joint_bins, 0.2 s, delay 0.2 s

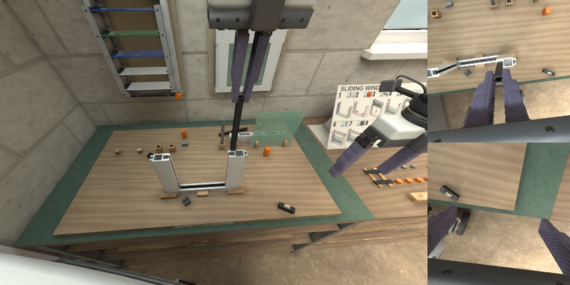R joints 107 63 -99 105 99 -94 27, 441 -329 231, 0 0 -100, 24 -97 0, 128. L joints 128 10 -93 80 -62 99 -95, 437 10 418, 14 4 -99, 24 -97 -1, 13. Torso joints 359. Base. Head 10 46. Camera 150 14 569, 69 12 -72, 18 -98 0

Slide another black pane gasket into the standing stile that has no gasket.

128 128 128 128 128 128 128 255 128 128 128 129 128 127 128 0 128 128 128 128 128 128
